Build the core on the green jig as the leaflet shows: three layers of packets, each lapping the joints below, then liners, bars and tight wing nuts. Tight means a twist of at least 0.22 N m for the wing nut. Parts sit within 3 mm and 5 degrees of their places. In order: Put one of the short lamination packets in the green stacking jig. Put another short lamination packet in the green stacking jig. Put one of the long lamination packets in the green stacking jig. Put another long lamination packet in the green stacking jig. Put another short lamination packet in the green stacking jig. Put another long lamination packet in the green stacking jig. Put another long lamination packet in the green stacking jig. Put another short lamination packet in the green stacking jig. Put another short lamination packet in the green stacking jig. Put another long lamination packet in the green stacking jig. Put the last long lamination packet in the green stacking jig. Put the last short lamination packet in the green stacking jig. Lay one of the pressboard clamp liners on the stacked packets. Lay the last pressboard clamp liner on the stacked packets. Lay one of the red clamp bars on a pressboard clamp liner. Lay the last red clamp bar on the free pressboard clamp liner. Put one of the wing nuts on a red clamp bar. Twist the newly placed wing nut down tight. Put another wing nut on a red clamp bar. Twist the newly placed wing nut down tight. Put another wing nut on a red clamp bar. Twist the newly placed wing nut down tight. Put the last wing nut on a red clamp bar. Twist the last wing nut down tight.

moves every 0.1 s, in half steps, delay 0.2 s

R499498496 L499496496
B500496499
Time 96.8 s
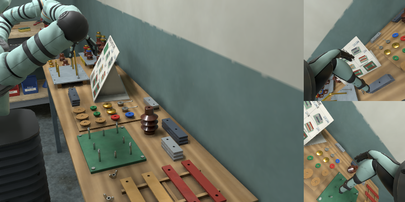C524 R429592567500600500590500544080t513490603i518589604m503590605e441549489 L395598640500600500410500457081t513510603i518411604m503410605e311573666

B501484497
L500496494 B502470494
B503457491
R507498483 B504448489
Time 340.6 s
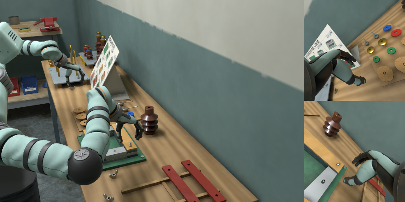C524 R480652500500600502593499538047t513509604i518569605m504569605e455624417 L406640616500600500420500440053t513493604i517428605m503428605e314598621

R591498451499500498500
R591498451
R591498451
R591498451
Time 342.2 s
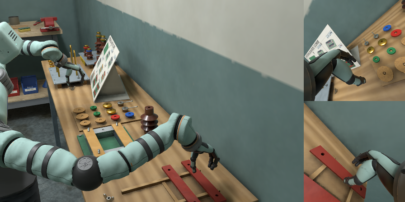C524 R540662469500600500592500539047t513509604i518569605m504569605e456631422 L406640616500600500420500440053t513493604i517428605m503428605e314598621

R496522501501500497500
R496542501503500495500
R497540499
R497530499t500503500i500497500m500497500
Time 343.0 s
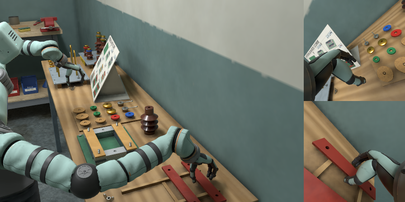C524 R540672469502600501592498539042t513512604i518567605m504568605e455637421 L406640616500600500420500440053t513493604i517428605m503428605e314598621

Ri500503500
Rt500501500i500497500m500497500
Rt500504500i500495500m500495500
Rt500505500
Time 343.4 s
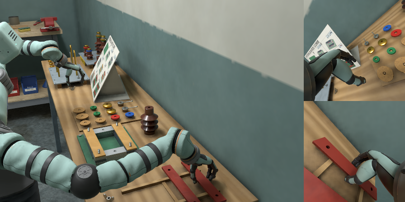C524 R540673469502600501592498539040t513513604i518566605m504566605e455637421 L406640616500600500420500440053t513493604i517428605m503428605e314598621

Rt500504500i500495500m500495500
Rt500499500i500495500m500495500
Ri500499500m500495500
Rt500504499i500497499m500499499
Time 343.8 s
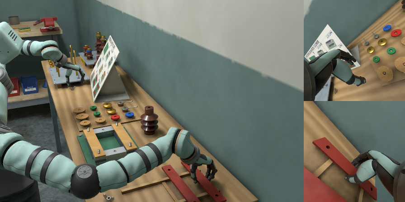C524 R540673469502600501592498539031t513517605i518560605m504561605e455637421 L406640616500600500420500440053t513493604i517428605m503428605e314598621

Rt501515497i499492498m500497499
Rt502523494i499486496m500494497
Rt502524493i499484495m500492497
Rm500491497
Rt502523493
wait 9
R496494501
hold
hold
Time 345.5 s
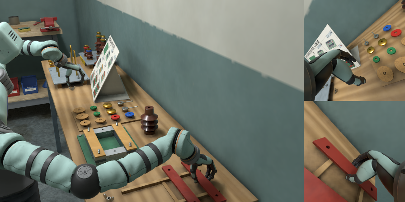C524 R540673469502600501592498539028t513518604i517558605m504559605e455637421 L406640616500600500420500440053t513493604i517428605m503428605e314598621

R497494499
R497492499
R496472501
R493448504
R476428518
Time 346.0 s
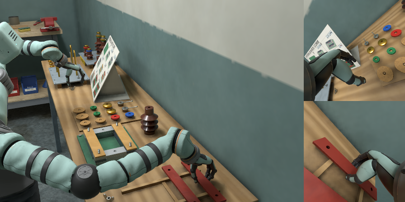C524 R540672470502600501592498539028t513518604i517559605m504559605e455637421 L406640616500600500420500440053t513493604i517428605m503428605e314598621

R459418536
R443430552
R434452562
R431466567
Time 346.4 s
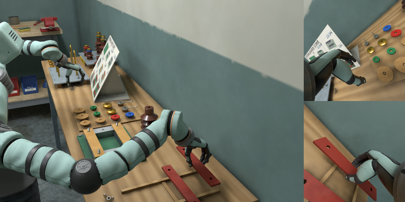C524 R534658475502600501592497539028t513518604i517558605m504559605e455632420 L406640616500600500420500440053t513493604i517428605m503428605e314598621

R428476570
R426484570
R426486570
R426490570t501523493
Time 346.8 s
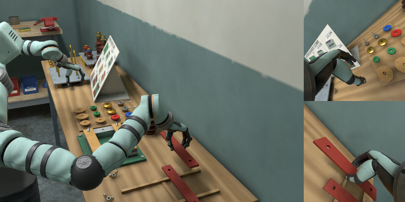C524 R519653490502600501592497538028t513518604i517558605m504559605e456630420 L406640616500600500420500440053t513493604i517428605m503428605e314598621

R424492571
R426492570501502502500
R426494570
R426494570
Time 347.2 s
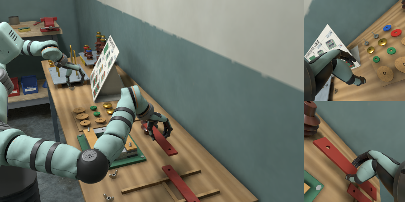C524 R503652506502600501592497538028t512518604i517558605m504559605e458629426 L406640616500600500420500440053t513493604i517428605m503428605e314598621

R426494568
R427494568
R429498567
R437504558
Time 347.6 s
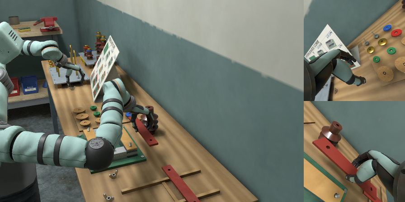C524 R487652522502600501593498537028t512518604i517558605m504559605e460628438 L406641616500600500420500440053t513493604i517428605m503428605e314598621

R450510546
R470516524
R487520506
R497512497
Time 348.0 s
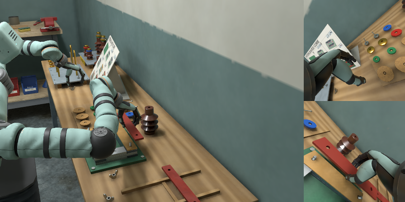C524 R475655534502600501593498538028t512518604i517558605m504559605e461627451 L406641616500600500420500440053t513493604i517428605m503428605e314598621

hold
hold
R497492499
R495494497
R489494493498500501500
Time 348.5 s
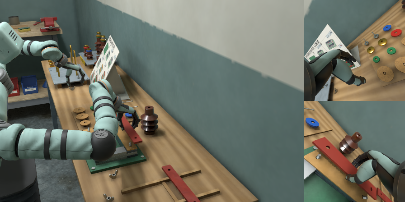C524 R474658534502600501593498538028t512518604i517558605m504559605e460629452 L406640616500600500420500440053t513493604i517428605m503428605e314598621

R481496487
R477494488498500501500
R482494489
R487496492
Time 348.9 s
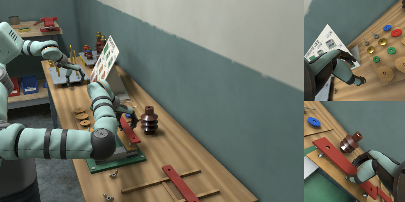C524 R472658533501600500593499538028t512518604i517558605m504559605e461628451 L406641616500600500420500440053t513493604i517428605m503428605e314598621

hold
R497496497
R497498497
R497500497
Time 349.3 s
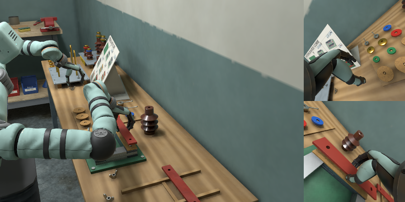C524 R470658532501600500593499538028t512518604i517558605m504559605e461628450 L406641616500600500420500440053t513493604i517428605m503428605e314598621

R497502499e499516503
R497506499
R499510496
R499510496
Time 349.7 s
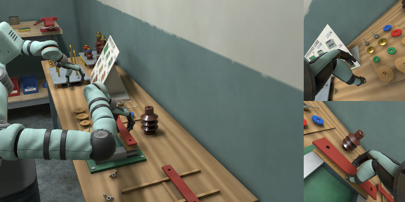C524 R469660532501600500593499538028t512518604i517558605m504559605e460629451 L406641616500600500420500440053t513493604i517428605m503428605e314598621

R497506499
R497502499
R499500496
hold
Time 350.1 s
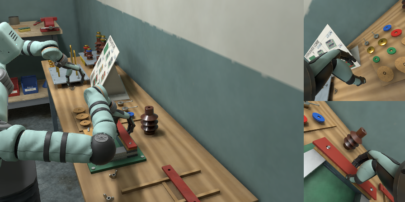C524 R469663532501600500593499538028t512518604i517558605m504559605e460632450 L406641616500600500420500440053t513493604i517428605m503428605e314598621

hold
R499496496500502500500
R499494496
hold
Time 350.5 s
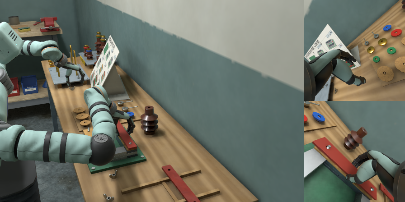C524 R469663532501600500593499537028t512518604i517558605m504559605e460632450 L406641616500600500420500440053t513493604i517428605m503428605e314598621

hold
R497496499
hold
hold
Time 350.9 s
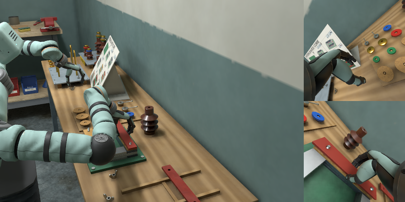C524 R469663532501600499593499537028t512518604i517558605m504559605e460632450 L406641616500600500420500440053t513493604i517428605m503428605e314598621

R497496497
hold
R499498496
hold
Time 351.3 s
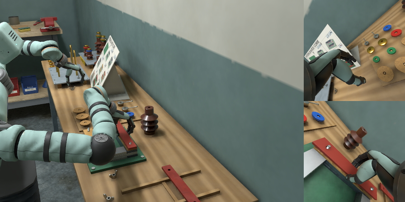C524 R469663532501600499593499537028t512518604i517558605m504559605e460632450 L406641616500600500420500440053t513493604i517428605m503428605e314598621

R499500496t502518495i500488497m500494499
Rt501506499i500496499m500498500
Rt500499500i500501500m500501500
Rt500499500
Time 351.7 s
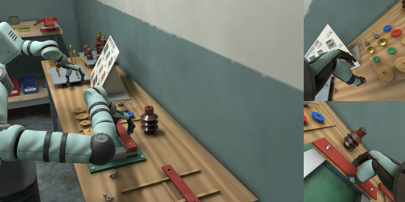C524 R469663532502600500593499537028t512518604i517558605m504559605e460632450 L405641616500600500420500440053t513493604i517428605m503428605e314598621

Rt500499500i500502500m500503501
Rt500498500i500502500m500503501
R499498498t500496500i500505500m500506501
Ri500505500m500508501
Rt500498500m500508501
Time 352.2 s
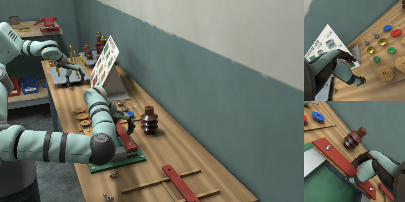C524 R469663532501600500593499537033t512515604i517561605m504560604e460632450 L405641616500600500420500440053t513493604i517428605m503428605e314598621

Rm500502500
hold
hold
R497494497m500499500
R499488496t501497500i500503500m500502500
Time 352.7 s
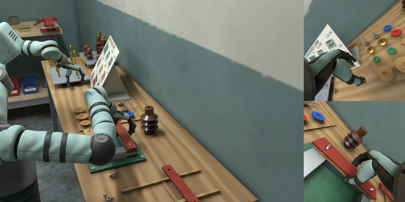C524 R469664532501600499593499537041t512512604i518566605m504567605e460632450 L406641616500600500420500440053t513493604i517428605m503428605e314598621

R501470496m500503500
R506452487
R527448460t500499500
R545458433
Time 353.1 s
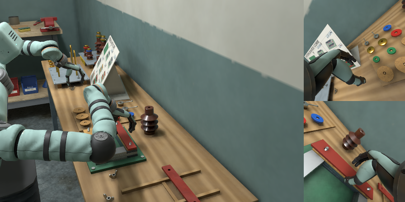C524 R470659531501600500593499537045t513510604i518568605m504568605e460630450 L406641616500600500420500440053t513493604i517428605m503428605e314598621

R557474418501500502500
R561486415
R561492415e487516427
R561496417
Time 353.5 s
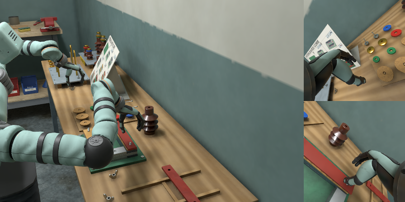C524 R480652517500600500593500537046t513510604i518569605m504569605e460626437 L406640616500600500420500440053t513493604i517428605m503428605e314598621

R561498417500498500500
R561496415
R560498413
R561498415
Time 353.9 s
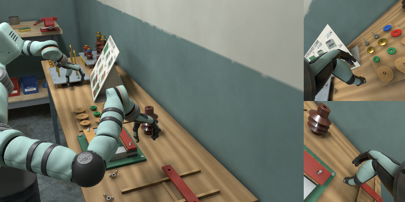C524 R494652499500600500592500538046t513510604i518569605m504569605e457628421 L406640616500600500420500440053t513493604i517428605m503428605e314598621

R561498417
R559500418
R559504418
R557510418
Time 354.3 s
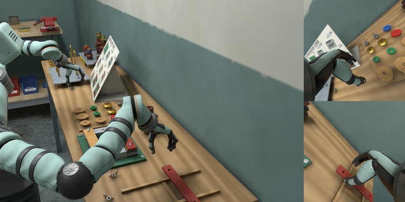C524 R508652480500600500592500538046t513510604i518569605m504569605e451628409 L406640616500600500420500440053t513493604i517428605m503428605e314598621

R547522432
R534532451500498500500
R519532473
R505528490
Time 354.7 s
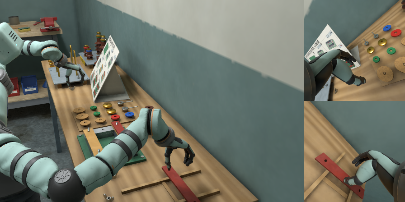C524 R520656464499600500592500538046t513510604i518569605m504569605e448629404 L406640616500600500420500440053t513493604i517428605m503428605e314598621

R497514499
R496502501
hold
hold
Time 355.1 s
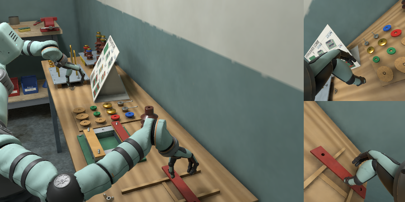C524 R522661462499600500592500539046t513510604i518569605m504569605e447631403 L406640616500600500420500440053t513493604i517428605m503428605e314598621

R497522499501500496500
R497544499502500493500
R497544499
R499532498t500503500i500498500m500498500
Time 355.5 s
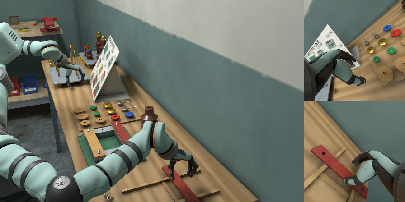C524 R522665462501600500592498539046t513510604i518569605m504569605e446632402 L406640616500600500420500440053t513493604i517428605m503428605e314598621

R497520499t500505500i500497500m500499500
R497512499t500512499i500492500m500496500
Rt500502500i500498500m500499500
Rt500498500i500501500m500498500
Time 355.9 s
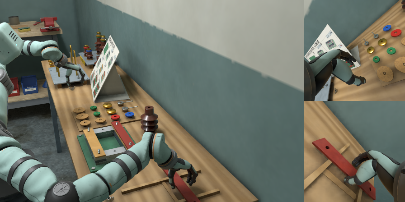C524 R522672462502600501592497539042t513513604i518567605m504568605e445636402 L406640616500600500420500440053t513493604i517428605m503428605e314598621

Rt500498500i500498500m500498500
Rt500499500i500495500m500495500
Ri500495500
Rt500499500i500496500m500495500
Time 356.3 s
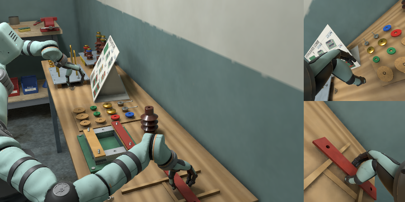C524 R522673462502600501592497539038t513514604i518564605m504565605e445637402 L406640616500600500420500440053t513493604i517428605m503428605e314598621

Ri500501500m500495500
Ri500501500
Rt500501500i500499500m499500500
Rt500508499i500495499m500499499
Rt501516498i500489498m500496499
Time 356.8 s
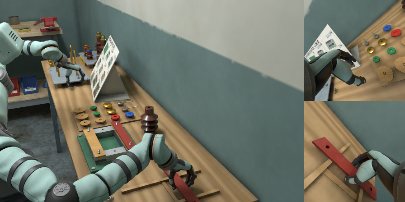C524 R522673462502600501592497539034t513513604i518561605m504560605e445637402 L406640616500600500420500440053t513493604i517428605m503428605e314598621

Rt502523495i500485496m500493498
Rt502522494i499485495m500492497
Rt502523493i499483495m500490497
hold
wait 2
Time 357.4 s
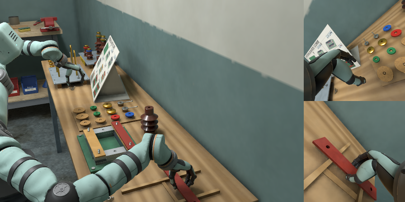C524 R522673462502600501592497539028t513518604i517559605m503559605e445637402 L406640616500600500420500440053t513493604i517428605m503428605e314598621

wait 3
R496472501
R491446505
R473426519
R450418535
R435430551
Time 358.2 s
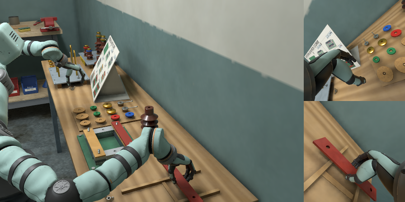C524 R521666463502600501592498539028t513518604i517558605m503559605e446635402 L406640616500600500420500440053t513493604i517428605m503428605e314598621

R427450560
R422468563
R418478565
R416484565
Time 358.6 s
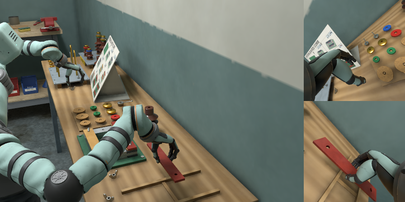C524 R507654474503600501592497539028t513518604i517558605m503558605e446628401 L406640616500600500420500440053t513493604i517428605m503428605e314598621

R416488565501502502500
R416492565
R417494567e528506554
R417494567
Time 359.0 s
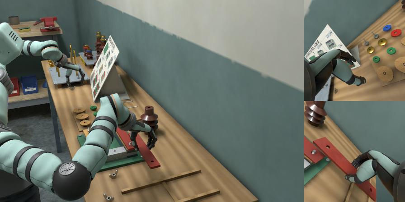C524 R489652488503600501593497538028t513518604i517558605m503558605e450626406 L406640616500600500420500440053t513493604i517428605m503428605e314598621

R416492565
R416494565
R416494565
R416494565t500524492
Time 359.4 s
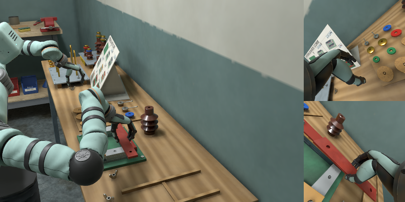C524 R471652503503600501593497538028t513518604i517558605m503558605e456625419 L406640616500600500420500440053t513493604i517428605m503428605e314598621

R419496562
R429502553
R442510542e504496570
R466516524
